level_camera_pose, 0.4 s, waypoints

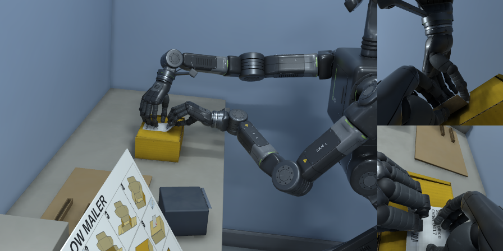R -57 592 1511, 6 100 1, -52 4 -85, 32, tips 15 22 125, 21 68 125, 4 69 124, -12 73 122, -27 74 109. L -8 584 1496, -82 57 3, 57 82 -3, 0, tips 15 -40 124, 21 -54 125, 4 -55 124, -13 -51 121, -27 -54 109. Base. Camera 1502, 3 37 93, 100 -8 0
R486648628506600501448504415032t500500500i500500500m500500500r500500500l500500500 L498646624418557503557582497000t500500500i500500500m500500500r500500500l500500500 B500500500

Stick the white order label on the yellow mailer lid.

R486650628507600502448505415038i500507501m499506502 L497644624418558503557582497020t500513500i500489500m500489501r500487500l500487500
